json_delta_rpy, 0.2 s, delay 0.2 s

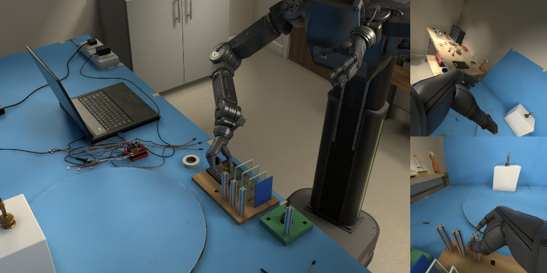R 571 -121 130, 19 64 -74, 96 -29 0, 16, tips 13 19 104, 13 59 105, 6 37 62, -8 34 56, -18 33 50. L 502 130 572, 71 -61 -36, -61 -78 12, 81, tips 13 10 103, 18 -89 104, 3 -89 105, -11 -90 102, -24 -88 86. Base. Camera 1505 604 1142, -61 -53 -59, -65 76 0

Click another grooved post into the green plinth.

{"right": {"thumb": {"thumb_x": -0.1, "thumb_y": 1.8, "thumb_z": 0.0}}}
